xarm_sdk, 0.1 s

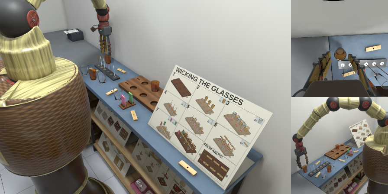R 693 318 92, 0 0 -100, -27 -96 0, 65. Camera -273 -730 666, 66 49 -57, 60 -80 1
arm.set_servo_cartesian([692.9, 318.0, 92.4, -179.9, 0.0, -15.8])
arm.set_gripper_position(420)

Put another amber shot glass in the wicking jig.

arm.set_servo_cartesian([693.6, 316.2, 88.4, -180.0, 0.0, -15.8])
